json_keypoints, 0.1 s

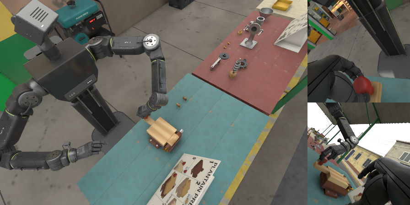R 430 -137 174, 31 59 -74, 35 66 67, 37, tips 13 5 105, 13 73 106, 5 37 62, -8 34 56, -18 33 50. L 447 153 115, 1 1 -100, 73 68 1, 28, tips 12 -20 105, 20 -60 105, 5 -60 105, -8 -36 47, -18 -35 43. Base. Camera 833 -83 923, -42 35 -84, 74 67 -9
{"right": {"points": [393.0, -207.6, 263.5, 420.3, -155.3, 155.2, 440.4, -117.7, 193.5], "thumb": [12.9, 5.0, 104.5], "index": [12.8, 73.1, 105.5], "middle": [5.4, 36.7, 62.2], "ring": [-8.4, 33.9, 55.7], "little": [-18.2, 32.8, 50.1]}, "left": {"points": [445.4, 152.3, 235.5, 464.0, 169.3, 115.7, 429.1, 136.6, 115.2], "thumb": [12.1, -19.6, 104.5], "index": [19.7, -60.2, 105.3], "middle": [5.2, -59.9, 104.6], "ring": [-8.4, -35.8, 46.9], "little": [-18.4, -34.9, 43.1]}, "base": [0.0, 0.0, 0.000]}

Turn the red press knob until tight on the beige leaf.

{"right": {"points": [392.8, -207.6, 263.8, 420.1, -155.2, 155.5, 440.1, -117.9, 193.6], "thumb": [12.8, 5.8, 104.5], "index": [12.8, 73.3, 105.5], "middle": [5.4, 36.7, 62.3], "ring": [-8.5, 34.0, 55.7], "little": [-18.1, 32.9, 50.1]}, "left": {"points": [445.1, 150.8, 235.3, 461.3, 154.9, 115.3, 428.9, 148.4, 115.2], "thumb": [14.7, -38.7, 99.5], "index": [18.7, -50.7, 103.3], "middle": [5.2, -51.1, 101.9], "ring": [-8.4, -35.5, 47.4], "little": [-17.9, -34.2, 42.9]}, "base": [0.1, 0.1, 0.000]}
